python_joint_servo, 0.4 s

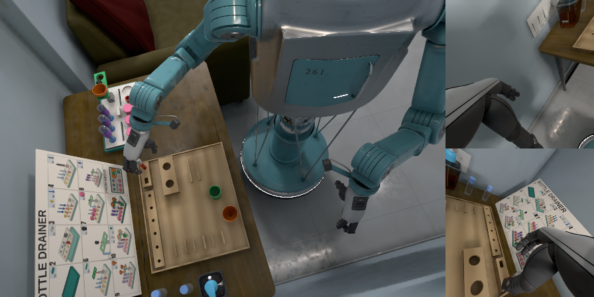R joints -24 21 48 131 28 -80 18, 272 -523 896, 2 -1 -100, 79 -61 2, 61, tips 15 9 125, 24 84 125, 6 85 126. L joints 37 8 -48 107 14 -108 51, 420 37 881, -28 0 -96, -96 0 28, 96, tips 15 12 123, 21 -106 124, 4 -106 125. Torso joints 330. Base. Camera 592 -231 1717, -39 -6 -92, 1 100 -7
right.servo_j([-0.424, 0.372, 0.829, 2.292, 0.497, -1.400, 0.313])
right.gripper.move(0.061)
right.move_thumb(0.015, 0.009, 0.125)
right.move_index(0.024, 0.084, 0.125)
right.move_middle(0.006, 0.085, 0.126)
left.servo_j([0.647, 0.137, -0.833, 1.869, 0.236, -1.882, 0.891])
left.gripper.move(0.096)
left.move_thumb(0.015, 0.012, 0.123)
left.move_index(0.021, -0.106, 0.124)
left.move_middle(0.004, -0.106, 0.125)
torso.move(0.330)
base.move(0.000, 0.000, 0.000)

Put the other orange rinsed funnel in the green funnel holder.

right.servo_j([-0.208, 0.345, 0.434, 2.344, 0.168, -1.546, 0.501])
right.move_index(0.024, 0.085, 0.125)
left.servo_j([0.647, 0.137, -0.832, 1.870, 0.237, -1.882, 0.891])
